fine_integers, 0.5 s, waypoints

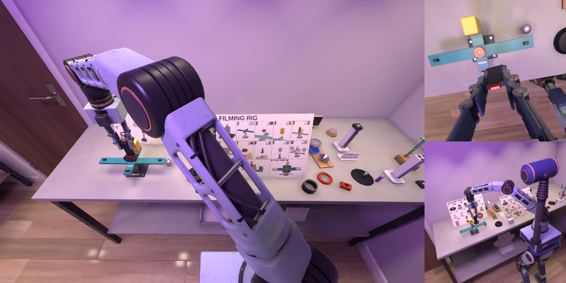R 441 467 231, 0 0 -100, 7 -100 0, 29. Base. Head 0 46. Camera 0 135 695, 70 0 -72, 0 -100 0
44124,46687,23079,31378,1075,57,2856,0,0,0,3,7987

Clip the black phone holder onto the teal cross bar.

44654,49538,20052,31480,-70,34,25,1,4,0,5,7983
